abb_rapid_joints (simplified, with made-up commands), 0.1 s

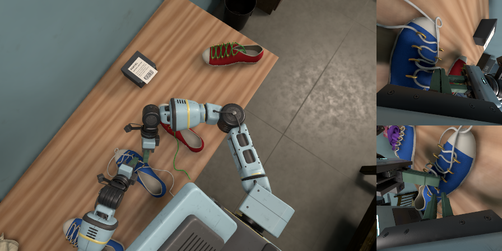R joints 109 43 -74 86 126 -80 -3, 524 -133 82, -29 70 -65, 54 -44 -72, 12. L joints 118 18 -86 93 85 -49 91, 552 -99 84, 19 -67 -72, 19 -70 69, 1. Torso joints 316. Base. Camera 350 -181 1175, 10 -16 -98, -80 -60 1
T_ROB_R: MoveAbsJ [108.9,43.1,-74.1,86.2,126.4,-79.8,-2.5], v10, fine, tool0;
T_ROB_R: g_MoveTo 11.8;
T_ROB_L: MoveAbsJ [118.0,18.3,-86.3,93.4,84.6,-48.6,90.6], v10, fine, tool0;
T_ROB_L: g_MoveTo 0.9;
Set_torso [316.1];
Set_base [0.0,0.0,0.0];

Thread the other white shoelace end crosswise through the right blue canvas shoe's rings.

T_ROB_R: MoveAbsJ [108.5,41.4,-74.0,83.7,127.6,-82.2,-4.2], v100, fine, tool0;
T_ROB_R: g_MoveTo 9.4;
T_ROB_L: MoveAbsJ [118.0,18.3,-86.2,93.4,84.7,-48.6,90.6], v10, fine, tool0;
T_ROB_L: g_MoveTo 0.0;
Set_base [0.0,0.1,0.0];
